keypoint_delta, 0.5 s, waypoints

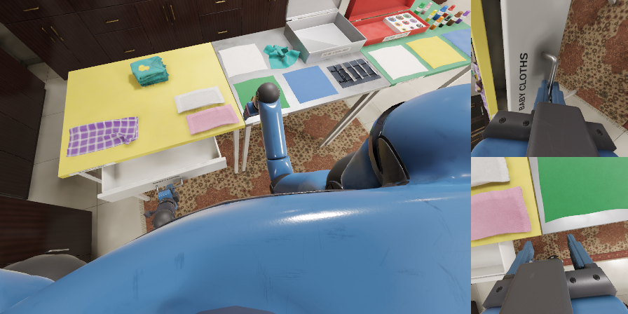R 79 648 509, -12 93 35, 95 0 31, 69. L -318 828 214, -23 66 71, 21 75 -63, 10. Base. Camera 1560, 0 91 42, 100 0 0

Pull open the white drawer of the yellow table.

R500499498500500501500500501 L513500454499493506504507494 B500500500
